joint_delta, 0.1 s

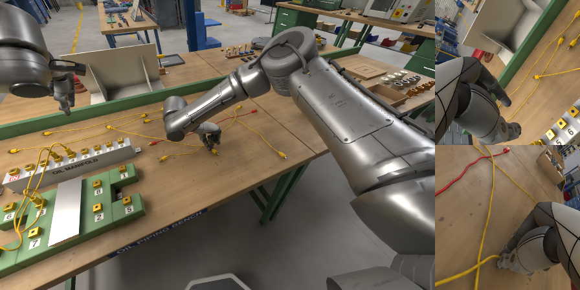R joints 99 22 -108 92 92 -92 153, 623 -57 17, -16 -6 -99, 35 -93 0, 0, tips 17 45 135, 18 55 136, 7 48 70, -11 46 62. L joints 108 80 -104 124 65 -78 74, 624 355 253, -6 30 -95, -98 -18 0, 16, tips 15 -28 134, 16 -73 135, 7 -47 80, -11 -43 71. Torso joints 687. Base. Head -9 46. Camera 135 -10 537, 69 -11 -72, -15 -99 0

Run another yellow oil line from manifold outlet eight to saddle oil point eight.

R497498498498500501500500t504531486i506472486m500500499r500501499 L500499500499500500499499t500500500i500500500m500500500r500500499 B500500500
